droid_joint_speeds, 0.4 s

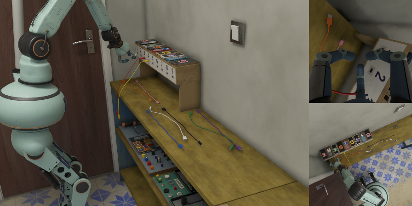R joints -20 30 116 -26 -18 41, 540 246 922, 58 39 -72, 79 -4 61, 26, tips 0 -21 133, 19 11 133, -18 11 133. Torso joints 277. Base. Camera -199 -1724 1460, 38 85 -37, 90 -43 -5

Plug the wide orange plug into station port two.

[0.06, 0.11, -0.14, -1.11, 0.04, 0.89, 0.81, 0.000, 0.000, 0.000, 0.000, 0.000, 0.000, 0.000, 0.000, 0.000, 0.000, 0.000, 0.000, 0.000]
